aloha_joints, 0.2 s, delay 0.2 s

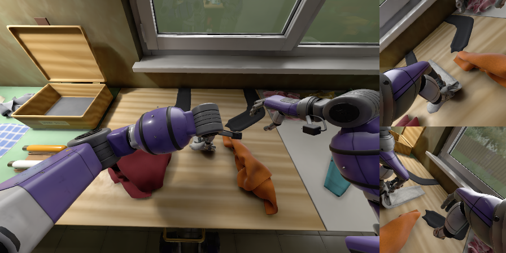R joints 31 46 6 124 59 -74 -4, 470 -263 932, 15 8 -98, 87 46 18, 55, tips 15 12 124, 21 82 126, 4 82 125, -12 82 122. L joints 79 13 -74 109 31 -98 70, 420 -67 846, -20 4 -98, -96 17 21, 7, tips 16 -32 125, 21 -54 126, 5 -53 125, -13 -49 121. Torso joints 420. Base. Head 0 53. Camera 165 0 1293, 61 0 -79, 0 -100 0
[1.376, 0.235, -1.298, 1.905, 0.546, -1.711, 1.230, 0.07, 0.016, -0.032, 0.125, 0.021, -0.054, 0.126, 0.005, -0.053, 0.125, -0.013, -0.049, 0.121, 0.547, 0.808, 0.109, 2.167, 1.027, -1.291, -0.064, 0.57, 0.015, 0.012, 0.124, 0.021, 0.082, 0.126, 0.004, 0.082, 0.125, -0.012, 0.082, 0.122, 0.420, 0.000, 0.000, 0.000, 0.000, 0.919]

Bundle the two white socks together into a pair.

[1.414, 0.178, -1.219, 1.717, 0.692, -1.716, 1.143, 0.00, 0.019, -0.068, 0.109, 0.019, -0.032, 0.117, 0.005, -0.044, 0.121, -0.012, -0.046, 0.120, 0.546, 0.807, 0.109, 2.167, 1.028, -1.290, -0.064, 0.58, 0.015, 0.012, 0.124, 0.021, 0.083, 0.125, 0.004, 0.081, 0.126, -0.012, 0.083, 0.121, 0.420, 0.000, 0.000, 0.000, 0.000, 0.918]
